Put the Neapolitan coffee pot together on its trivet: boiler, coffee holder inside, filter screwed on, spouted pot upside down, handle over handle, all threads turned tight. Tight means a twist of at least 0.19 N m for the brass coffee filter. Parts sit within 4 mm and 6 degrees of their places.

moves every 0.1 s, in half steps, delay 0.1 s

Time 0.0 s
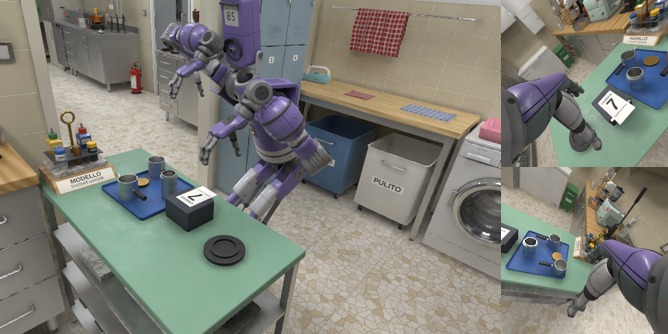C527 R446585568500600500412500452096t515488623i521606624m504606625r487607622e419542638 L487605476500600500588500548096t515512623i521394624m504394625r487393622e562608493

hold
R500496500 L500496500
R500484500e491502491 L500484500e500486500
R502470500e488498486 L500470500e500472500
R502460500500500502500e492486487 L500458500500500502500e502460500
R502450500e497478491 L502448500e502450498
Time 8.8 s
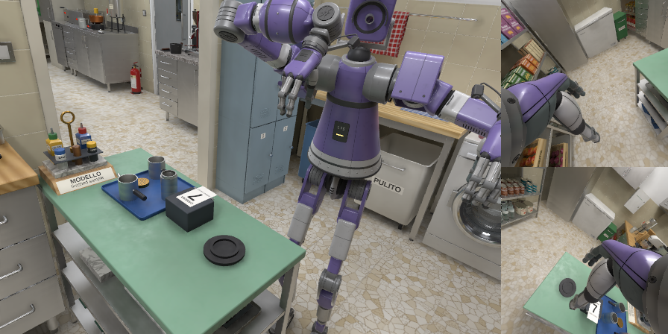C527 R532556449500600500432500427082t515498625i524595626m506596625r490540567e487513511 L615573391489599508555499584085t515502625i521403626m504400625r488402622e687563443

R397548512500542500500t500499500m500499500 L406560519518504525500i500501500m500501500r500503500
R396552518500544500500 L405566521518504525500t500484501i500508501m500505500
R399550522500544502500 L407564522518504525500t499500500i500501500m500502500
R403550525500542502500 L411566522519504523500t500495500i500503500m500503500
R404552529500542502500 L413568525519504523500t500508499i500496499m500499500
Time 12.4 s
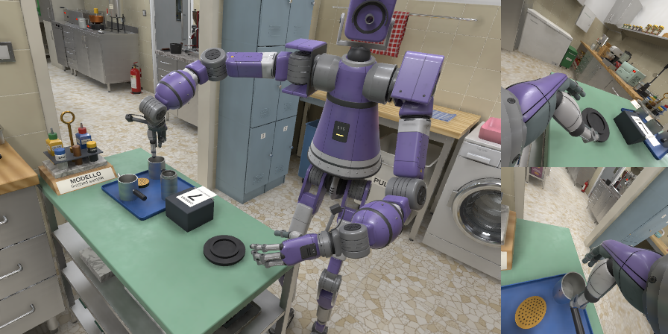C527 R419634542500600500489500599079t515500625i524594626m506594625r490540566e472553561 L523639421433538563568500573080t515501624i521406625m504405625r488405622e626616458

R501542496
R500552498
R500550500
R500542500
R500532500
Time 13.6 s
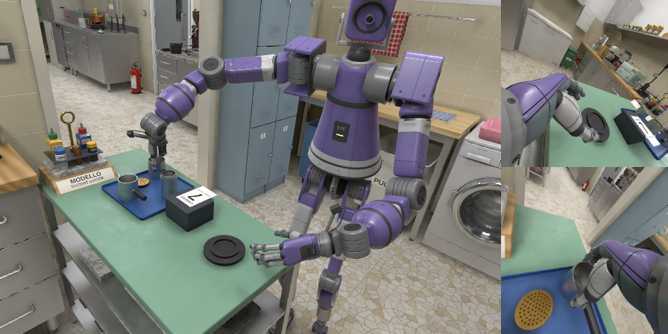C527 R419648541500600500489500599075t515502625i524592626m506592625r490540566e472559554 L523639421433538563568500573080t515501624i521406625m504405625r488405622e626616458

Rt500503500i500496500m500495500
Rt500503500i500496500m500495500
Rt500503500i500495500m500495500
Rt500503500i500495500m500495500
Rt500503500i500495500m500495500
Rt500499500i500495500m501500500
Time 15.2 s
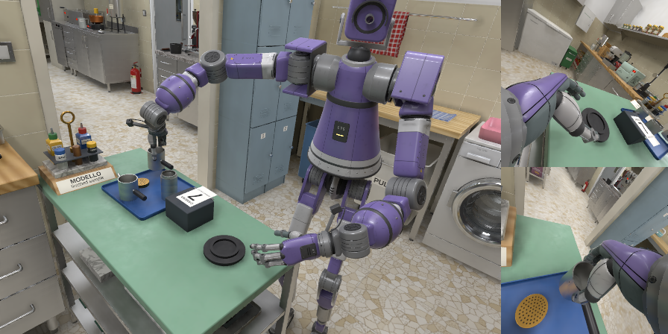C527 R420638541500600500489500599057t516509625i524581625m506581625r490541559e472555560 L523639421433538563568500573080t515501624i521406625m504405625r488405622e626616458

Rr500501498
R500496498
R501474492500494500500
R503452478500486500500
R512440453500470500500
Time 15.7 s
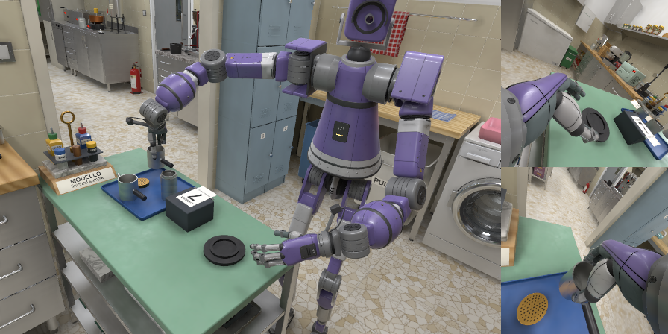C527 R419635540500600500486500599057t516509625i524581625m506581625r490542557e472554560 L523639421433538563568500573080t515501624i521406625m504405625r488405622e626616458

R518440428500454500500
R524448413500442500500r500501499
R532460404500434498500
R536470400500430498500
R540476401500430500500e498486489
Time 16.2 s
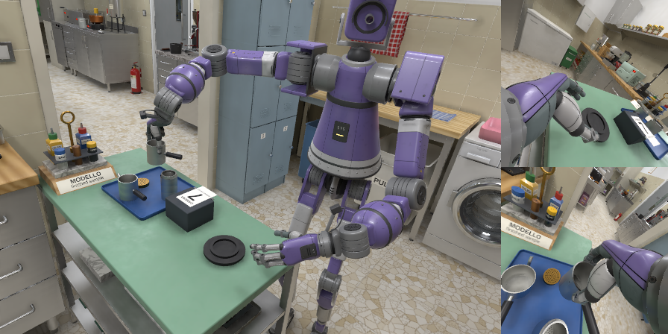C527 R426621519500600500441500581057t516509625i524581625m506581625r490543556e472550563 L523639421433538563568500573080t515501624i521406625m504405625r488405622e626616458

R546482400498426500500
R548488404498426500500
R552494405500426500500
R556496406500426500500
R560498406498424498500
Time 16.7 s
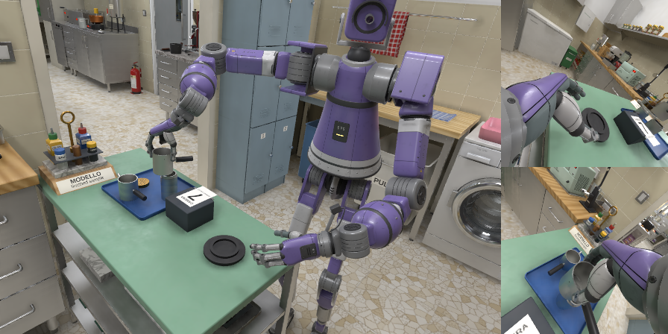C527 R439618493500600501403499526057t516509625i524581625m506581625r490543556e472548559 L523639421433538563568500573080t515501624i521406625m504405625r488405622e626616458

R561500409498426498500
R563504413500426500500e496494475
R567508413500424500500e497494471
R568510418498426500500e498500473
R572512420498428498500e499500467
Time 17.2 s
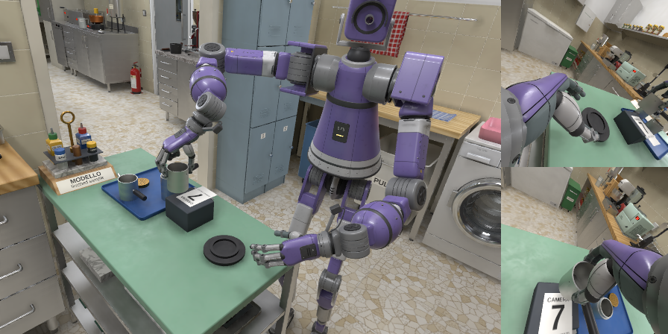C527 R456619469499600501410500457057t516509625i524581625m506581625r490543556e471547552 L523639421433538563568500573080t515501624i521406625m504405625r488405622e627616458

R575518423498428498500e498500461
R575522427498428498500
R577526427500428500500
R576526431498432500500
R579536438498434498500
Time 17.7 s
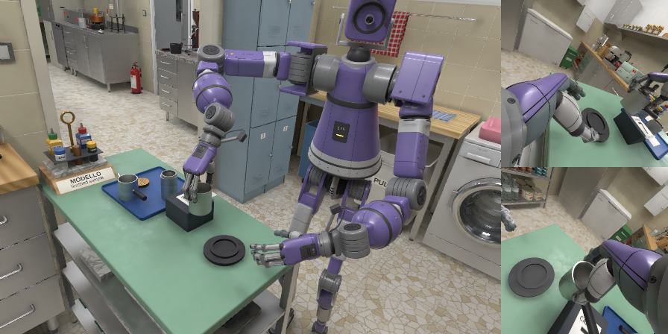C527 R477624449499600500456500410058t515509625i524581625m506581625r490543556e470548541 L523639421433538563568500573080t515501624i521406625m504405625r488405622e627616458

R578544444500438498500e511504431
R566550454500448500500
R552552466498460500500t501537492m500481495
R531548483500476498500
R513534492500488498500
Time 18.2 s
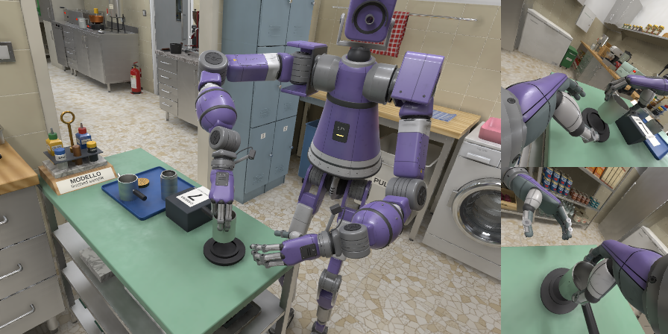C527 R495637437500600500504500400058t515509625i524581625m506581625r490543556e474550524 L523639421433538563568500573080t515501624i521406625m504405625r488405622e627616458

R504520499
hold
R500500500
hold
hold
hold
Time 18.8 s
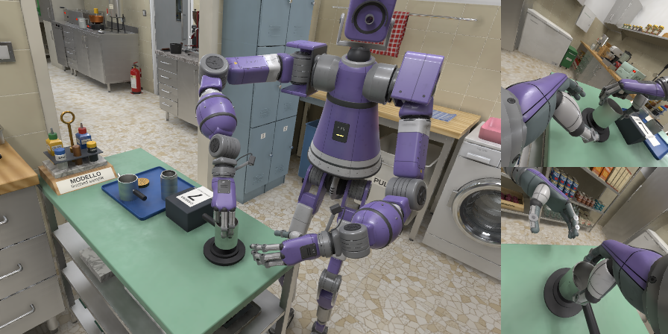C527 R495640436500600500507500400058t514509625i524581625m506581625r490543556e475553521 L523639421433538563568500573080t515501624i521406625m504405625r488405622e627616458

hold
R498506500499500504500
R496514499501500504500
R498516500
R500514500500500502500
R500514500
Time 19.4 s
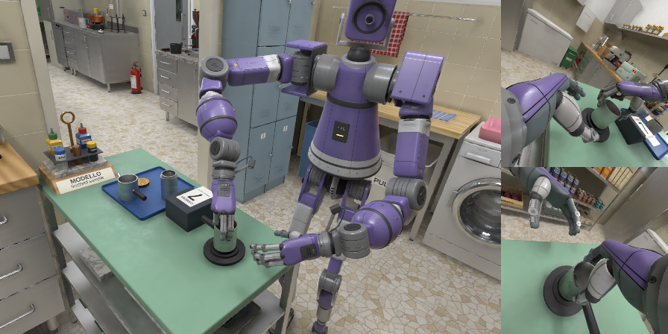C527 R495643436499600501507501400058t514509625i524581625m506581625r490543556e475554520 L523639421433538563568500573080t515501624i521406625m504405625r488405622e627616458

R500514502
R500510500t503537492
R500508498
hold
hold
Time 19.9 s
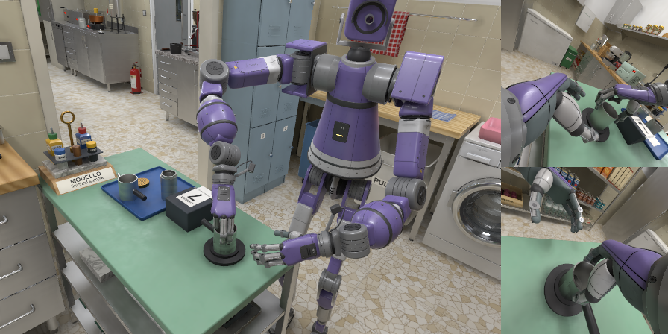C527 R495646436498600500507500400058t514508624i524581625m506581625r490543556e475557520 L523639421433538563568500573080t515501624i521406625m504405625r488405622e627616458

hold
Rt502520498i499490499m500490498
Rt500499500i500499500m500499500
R500502502500502500500i500501500m500501500
Rt500499500i500502500m500502500
Rt500499500i500502500m500502500
R500500500t500498500i500503500m500503500
Rt500494500i500508500m500508500r500498504
R500496498t500496500i500506500m500507500r500499505
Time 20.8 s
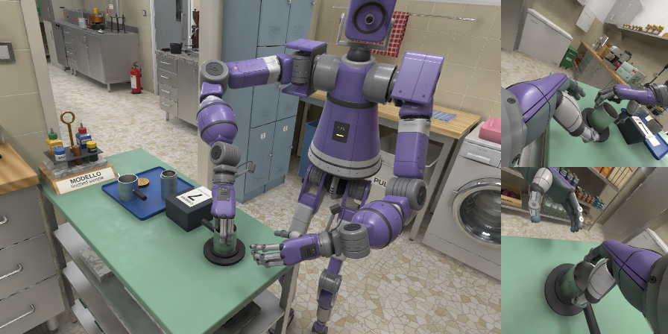C527 R495646436498600500506500400065t514505624i524584625m506584625r490543556e475557520 L523639421433538563568500573080t515501624i521406625m504405625r488405622e627616458

R500474498t500499500m500504500r500499505
R500454502r500499506
R491444509500504500500
R478448521500512500500t501501500r500499504
R459454540500526498500e485476554
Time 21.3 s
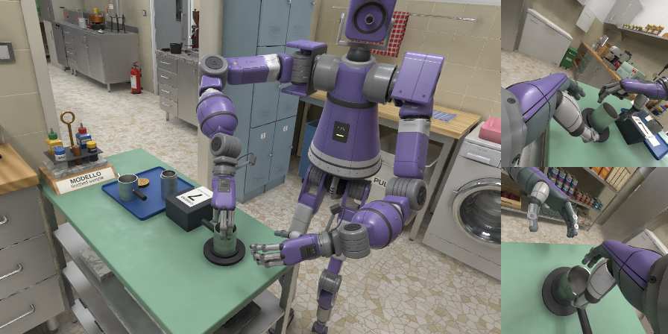C527 R494638437498600500505500400074t514502624i524590625m506591625r490541564e474552523 L523639421433538563568500573080t515501624i521406625m504405625r488405622e627616458

R440464561500540498500e484484574
R429472574500548500500
R425478579500552500500
R424484583500554500500
R428490584502552498500
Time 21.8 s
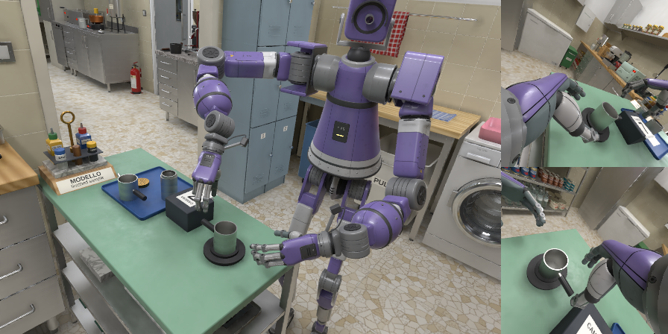C527 R478629453499600500469500405073t515502624i524590625m506591625r490540566e470549543 L523639421433538563568500573080t515501624i521406625m504405625r488405622e627616458

R428490586500552498500
R429492586500554500500
R433494587500552500500
R433496587500552500500
R433500589502552500500
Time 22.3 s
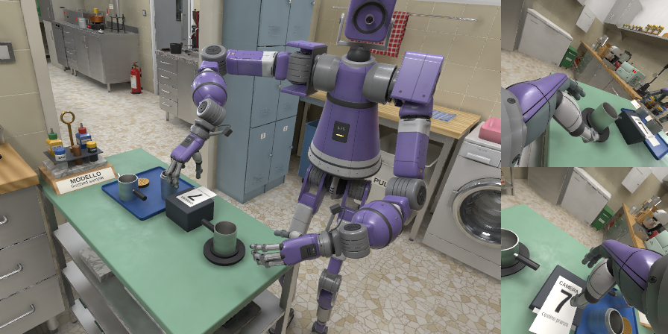C527 R459626476500600500427500431073t515502624i524590625m506591625r490540566e472550563 L523639421433538563568500573080t515501624i521406625m504405625r488405622e627616458

R435500589502552500500
R442500582500548500500
R452504571500540500500
R465506555500530502500
R478506535500520502500
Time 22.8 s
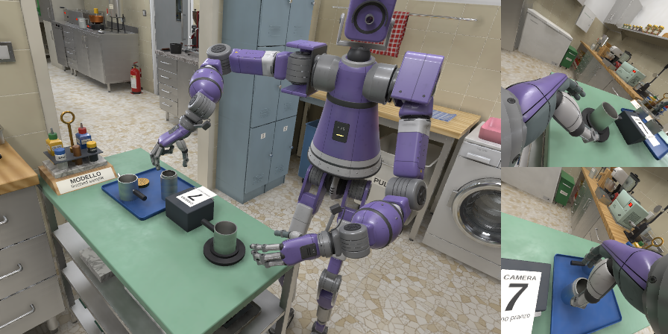C527 R443626498501600500405501470073t515502624i524590625m506591625r490540566e476550576 L523639421433538563568500573080t515501624i521406625m504405625r488405622e627616458

R489504517
R497502506502504500500
R500500500
hold
hold
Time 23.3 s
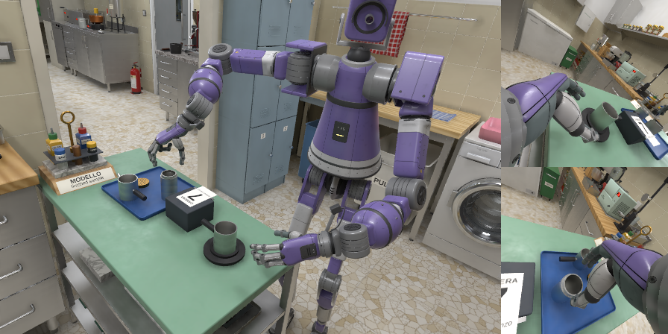C527 R440627503500600500402500479073t515502624i524590625m506591625r490540566e477550578 L523639421433538563568500573080t515501624i521406625m504405625r488405622e627616458

R500500500
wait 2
R500522500
R500544500
R502554498
R500550498498500498500e491504478
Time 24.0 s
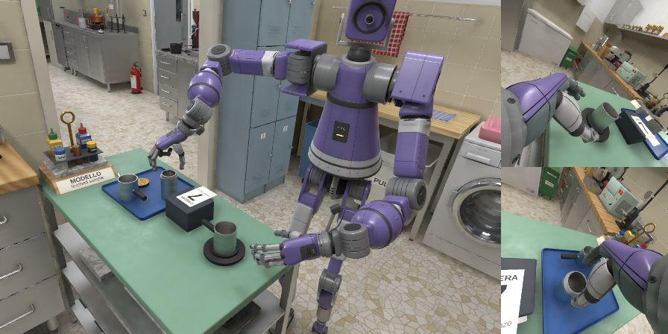C527 R440633503500600500402500479073t515502624i524590625m506591625r490540566e476551576 L523639421433538563568500573080t515501624i521406625m504405625r488405622e627616458

R500544500e492504476
R498532500
R502520500
hold
hold
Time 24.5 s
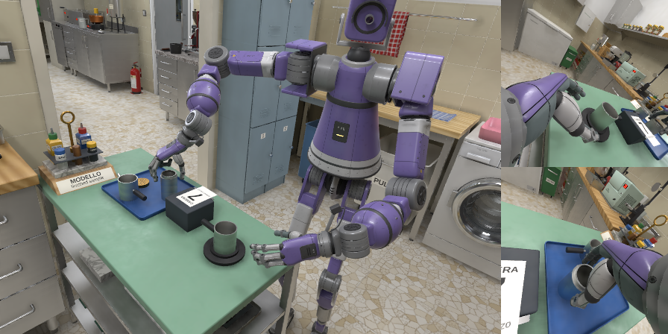C527 R440642503501600500402501479073t515502624i524590625m506591625r490540566e475552571 L523639421433538563568500573080t515501624i521406625m504405625r488405622e627616458

hold
Rt500505500i500495500m500495500
hold
Rt500505500i500495500m500495500
Rt500505500i500495500m500495500
Rt500505500i500495500m500495500
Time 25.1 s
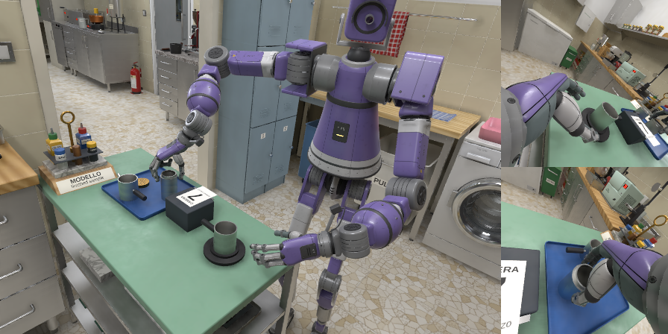C527 R440642503501600500402501479063t515507624i524585625m506585625r490540566e475552571 L523639421433538563568500573080t515501624i521406625m504405625r488405622e627616458

Rt500504500i500495500m500495500
Rt500504500i500495500m500495500
Rt500499500i500495500m500495500
Rt500505500i499498500m500498500
R500498500t500515499i499496500m500496499r500500498
R500484500t501525497i499492499m500492498r500500497
